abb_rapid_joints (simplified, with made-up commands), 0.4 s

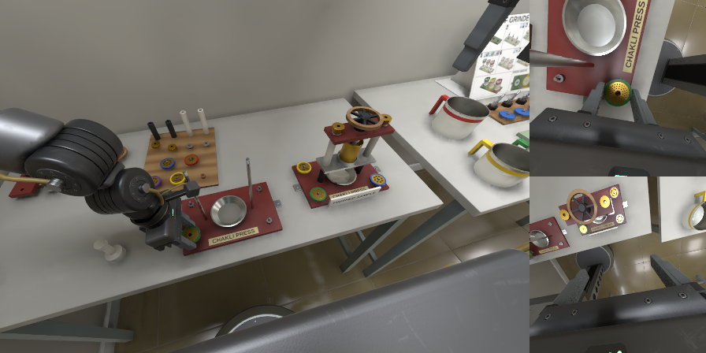R joints -1 147 20 108 -80 58 124, 358 -427 410, 0 0 -100, 0 -100 0, 110. L joints 112 21 -123 135 -44 -6 -74, 373 106 52, 0 -26 -97, -100 0 0, 46. Torso joints 667. Base. Camera 124 -18 537, 61 -15 -78, -24 -97 0
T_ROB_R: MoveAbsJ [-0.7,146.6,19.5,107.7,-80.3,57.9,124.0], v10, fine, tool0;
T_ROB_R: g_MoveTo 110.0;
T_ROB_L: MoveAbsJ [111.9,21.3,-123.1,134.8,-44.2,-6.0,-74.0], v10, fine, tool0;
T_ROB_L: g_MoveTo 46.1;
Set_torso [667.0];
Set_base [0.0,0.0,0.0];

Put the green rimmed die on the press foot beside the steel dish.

T_ROB_L: MoveAbsJ [110.5,21.0,-123.4,134.3,-44.2,-7.2,-74.6], v30, fine, tool0;
T_ROB_L: g_MoveTo 37.5;
Set_base [-0.2,0.0,0.0];
